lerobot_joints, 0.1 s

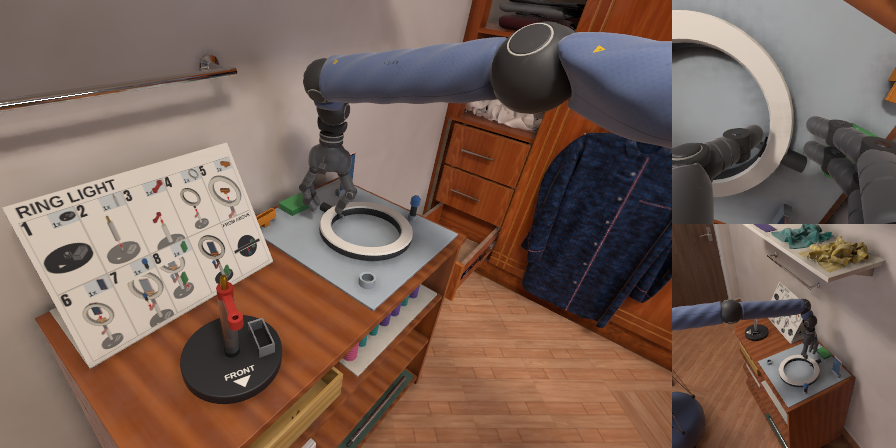R joints 91 11 -134 27 -68 38 82, 1069 -331 73, 0 0 -100, 85 52 0, 46, tips 0 -34 177, 15 34 178, -15 34 179. Torso joints 636. Base. Camera 396 277 617, 60 -58 -56, -66 -75 7
{"j1.pos": 91.1, "j2.pos": 10.9, "j3.pos": -133.7, "j4.pos": 27.2, "j5.pos": -67.5, "j6.pos": 37.8, "j7.pos": 82.5, "grip.pos": 30, "thumb_x.pos": 0.0, "thumb_y.pos": -34.5, "thumb_z.pos": 176.8, "index_x.pos": 15.2, "index_y.pos": 33.7, "index_z.pos": 178.4, "middle_x.pos": -15.2, "middle_y.pos": 33.7, "middle_z.pos": 178.7, "t1.pos": 635.8, "forward.pos": 0.0, "left.pos": 0.0, "turn_left.pos": 0.0}

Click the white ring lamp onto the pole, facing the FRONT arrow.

{"j1.pos": 90.8, "j2.pos": 10.8, "j3.pos": -133.6, "j4.pos": 26.8, "j5.pos": -67.4, "j6.pos": 37.8, "j7.pos": 82.8, "grip.pos": 30, "thumb_x.pos": 0.0, "thumb_y.pos": -34.8, "thumb_z.pos": 176.9, "index_x.pos": 15.2, "index_y.pos": 33.7, "index_z.pos": 178.4, "middle_x.pos": -15.2, "middle_y.pos": 33.6, "middle_z.pos": 178.7, "t1.pos": 635.7, "forward.pos": 0.0, "left.pos": -0.1, "turn_left.pos": 0.0}
